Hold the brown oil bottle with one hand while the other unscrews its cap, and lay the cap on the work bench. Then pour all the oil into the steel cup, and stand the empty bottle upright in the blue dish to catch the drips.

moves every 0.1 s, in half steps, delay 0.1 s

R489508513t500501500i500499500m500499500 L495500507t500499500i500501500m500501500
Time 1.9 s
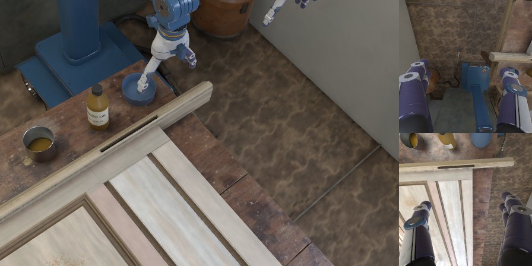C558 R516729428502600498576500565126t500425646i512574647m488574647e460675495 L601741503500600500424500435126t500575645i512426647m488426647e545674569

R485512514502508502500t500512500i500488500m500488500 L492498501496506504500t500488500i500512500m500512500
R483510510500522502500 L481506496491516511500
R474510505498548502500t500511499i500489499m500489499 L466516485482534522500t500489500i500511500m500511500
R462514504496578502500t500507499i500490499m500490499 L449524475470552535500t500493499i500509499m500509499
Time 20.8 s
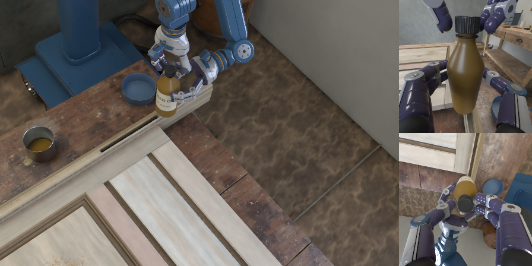C558 R520754451505600497420505559037t500473645i512526646m488526647e463665513 L522774452416518449449506586055t500536645i512464646m488464646e538714542

hold
Rt500504500i500496500m500495500
Rt500504500i500496500m500495500
Rt500504500i500496500m500495500
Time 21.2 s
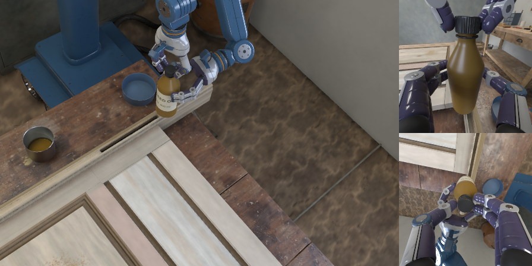C558 R520754451504600497419505559029t500476645i512523646m488522647e463665513 L522774452416518449449506586055t500536645i512464646m488464646e538714542

Rt500499500i500496500m500495500
Ri500496500m500498500
Ri500496500m500500499
Ri500496500m500501500
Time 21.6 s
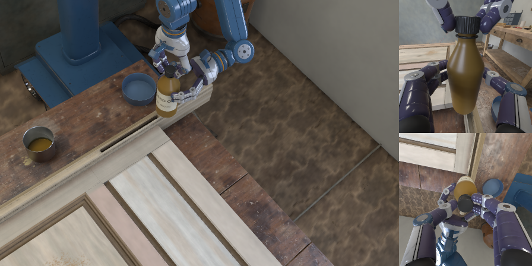C558 R521754451504600497419505559025t500476645i512518646m488519647e463665513 L522774452416518449449506586055t500536645i512464646m488464646e538714542

Ri500496500
Rt500506499i500496499m500495499
Rt500518494i500488495m500486495
Rt500519493i500487494m500485494
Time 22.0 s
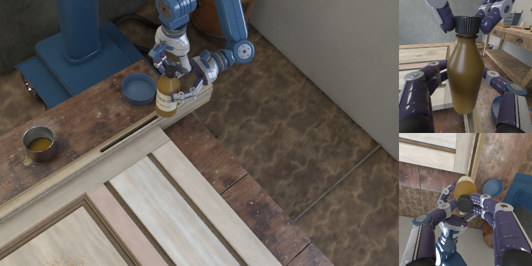C558 R520754451504600497419505559024t500476645i512516647m488519647e463665513 L522774452416518449449505586055t500536645i512464646m488464646e538714542

Ri500486494
Rt500520491i500484493m500484494
Rt500524489i500481492m500482493
hold
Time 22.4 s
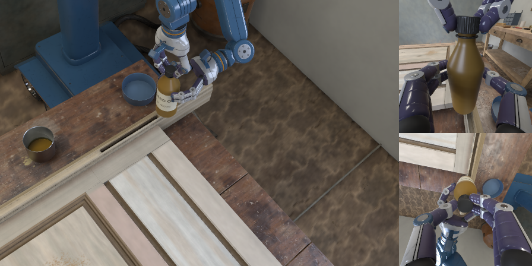C558 R520754451504600497419505559020t500479645i512515646m488517646e463665513 L522774452416518449449506586055t500536645i512464646m488464646e538714542

hold
hold
hold
R498496504
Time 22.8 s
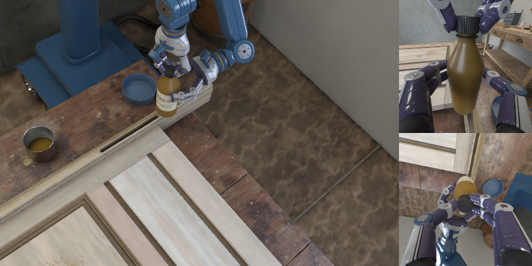C558 R520754451504600497419505559020t500479644i512515646m488517646e463666513 L522774452416518449449506586055t500536645i512464646m488464646e538714542

hold
hold
R499496506500488498500
R499496506498476500500
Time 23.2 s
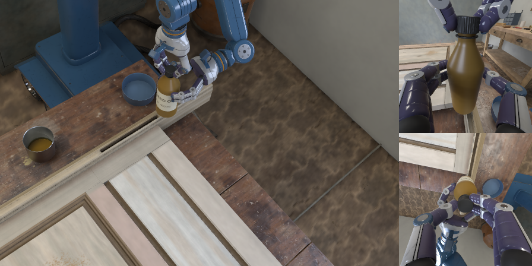C558 R521754451504600497419505559020t500479644i512515646m488517646e463666513 L522774452416518449449506586055t500536645i512464646m488464646e538714542

R496496504498470500500
R498496504498468500500t500525488i500480491m500481492
R498496504498468500500t500528486i500477489m500478490
R496498504498468500500t500531484i500475488m500476489
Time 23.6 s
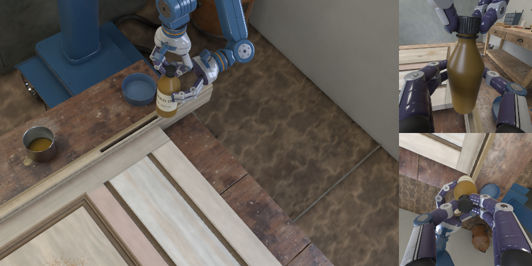C558 R521754451505600497408505538019t500479644i512515646m488516646e463665513 L523774451416518449449507586055t500536645i512464646m488464646e538714542

R496498504498466500500t500532482i500474487m500475488
R497498506498466500500
R497500506498466500500
R497500506500466500500
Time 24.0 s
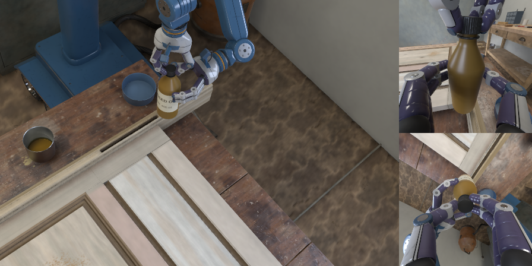C558 R521753451505600497402506521018t500480644i512515646m488516646e463665513 L523773450417518448448509585055t500537645i512465646m488465646e538713542

R497502506500464502500
R497504506498466502500
R497504506498478500500
R497502506500488500500
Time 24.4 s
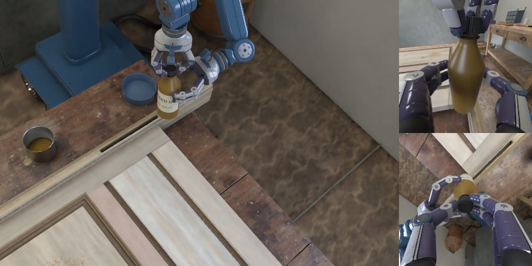C558 R521753451505600497400505500018t500480644i512514645m488516646e463665513 L523773450417518447448509585055t500537645i512465646m488465646e538713542

hold
hold
R497500506498484500500
R497500506498472500500
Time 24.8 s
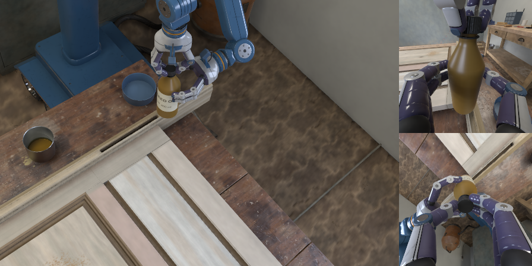C558 R521754451505600497400505497018t500480644i512514645m488516646e463666512 L523774451416518448449507586055t500537645i512465646m488465646e538714542

R499498506498464500500
R498498504498464500500
R498498504500476498500
R498496504500490498500
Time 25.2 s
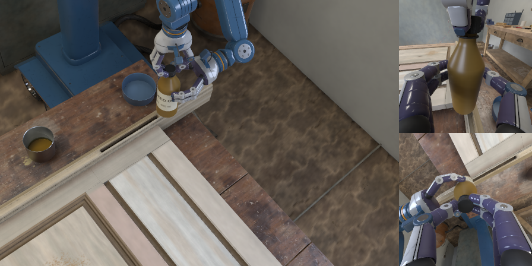C558 R521754451505600497404504472018t500480644i512514645m488516646e463666513 L523774452416518449449506586055t500537645i512464646m488465646e538714542

hold
hold
R498496504500484500500
R498496504498468500500
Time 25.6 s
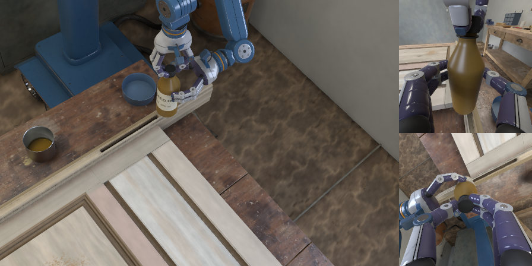C558 R521754451505600497404504471018t500480644i512514645m488516646e463666513 L522774452416518449449506586055t500537645i512464646m488465646e538714542

R498496504498450500500
R498494504496434500500
R498494504496416500500
R499494506496400500500
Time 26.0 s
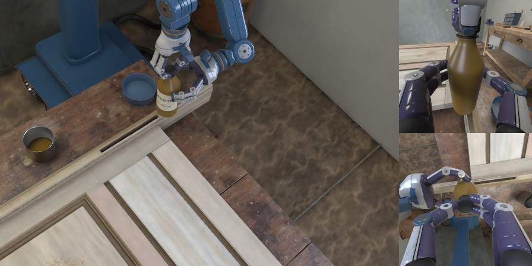C558 R521754451504600497429501430018t500480644i512514645m488516646e463666513 L522774452416518449449506586055t500536645i512464646m488465646e538714542

R499496506496394500500
R499496506494392503500
R499496506494390503500
R499494506496390502500
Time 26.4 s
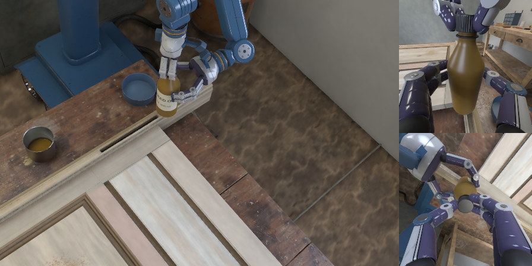C558 R521754452504600497487497401018t500480644i512514645m488516646e463666513 L522774452416518449449505586055t500536645i512464646m488465646e538714542

R499494506496388502500
R496496504496392502500
R497496506494392503500
R497496506494392503500
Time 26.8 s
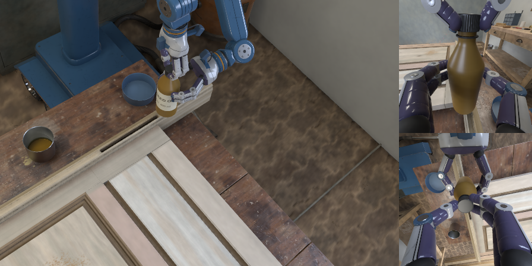C558 R521754452504600497560495420018t500480644i512514645m488516646e463666513 L522774452416518449449505586055t500536645i512464646m488465646e538714542

R499494506496388502500
R496494504496390502500
R496496504496390502500
R496496504494388503500
